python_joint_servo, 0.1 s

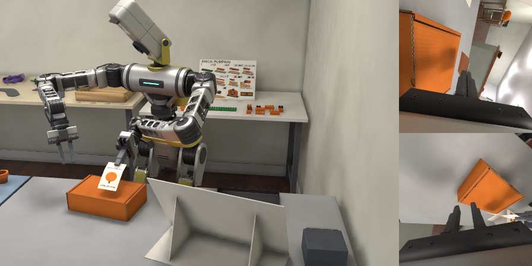R joints 81 57 -88 109 85 -60 1, 472 -174 172, 25 36 -90, -78 63 3, 25. L joints 72 12 -108 121 5 -112 22, 421 19 168, 90 9 -42, 42 4 91, 0. Torso joints 432. Base. Camera 1627 872 853, -86 -37 -36, -39 92 0
right.servo_j([1.422, 1.001, -1.541, 1.902, 1.489, -1.052, 0.014])
right.gripper.move(0.025)
left.servo_j([1.257, 0.216, -1.888, 2.107, 0.079, -1.949, 0.376])
left.gripper.move(0.000)
torso.move(0.432)
base.move(0.000, 0.000, 0.000)

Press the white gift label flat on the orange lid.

right.servo_j([1.371, 0.884, -1.525, 1.813, 1.475, -0.959, -0.092])
right.gripper.move(0.013)
left.servo_j([1.219, 0.097, -1.883, 1.971, 0.065, -1.928, 0.366])
